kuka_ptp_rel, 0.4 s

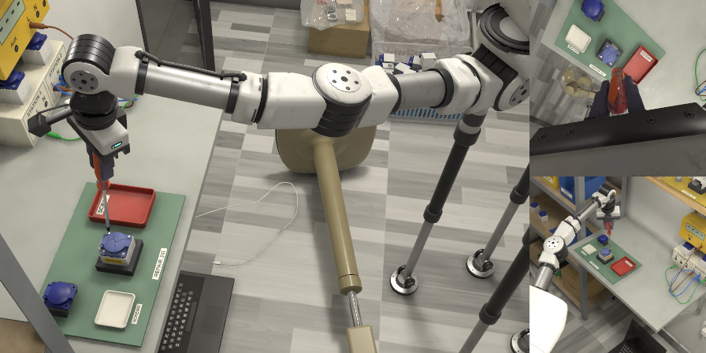R joints -14 103 83 33 -90 -97 137, 957 -32 263, 13 -2 -99, 41 -91 7, 22. Torso joints 679. Base. Camera 883 662 1066, -18 -59 -79, -96 29 0

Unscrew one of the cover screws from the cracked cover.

PTP_REL {A1 0.23, A2 -0.88, A3 0.05, A4 -0.19, A5 0.49, A6 0.69, A7 0.15}
GRIP(0.0)
